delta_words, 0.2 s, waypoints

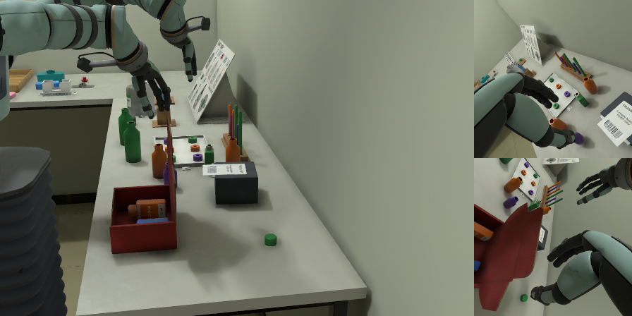R -162 288 1084, 25 96 -7, 32 -1 95, 42, tips 13 12 105, 17 67 105, 4 66 105. L -112 267 1338, 14 99 1, -1 1 -100, 46, tips 12 -10 105, 18 -68 105, 4 -69 105. Base. Camera 1383, 0 34 94, 100 0 0

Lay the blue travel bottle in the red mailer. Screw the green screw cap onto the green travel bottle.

R near 1 open 1t500500500i500500500m500499500 L near 1t500500500i500500500m500500500 B512445510
